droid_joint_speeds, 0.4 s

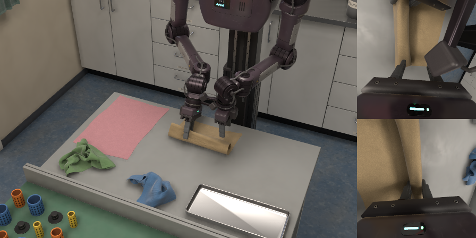R joints -10 11 -43 100 37 -62 -80, 398 -64 866, 42 0 -91, 91 -1 42, 24. L joints -9 -3 -18 104 -18 -103 -55, 358 79 915, -10 1 -99, -99 1 10, 57. Torso joints 900. Base. Camera 1699 501 2069, -71 -33 -62, -41 91 -1

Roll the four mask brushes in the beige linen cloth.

[-0.09, 0.16, -0.27, 0.00, 0.29, 0.63, 0.07, 0.82, 0.31, -0.21, 0.10, -0.38, 0.04, -0.20, -0.11, 0.48, 0.000, 0.000, 0.000, 0.000]
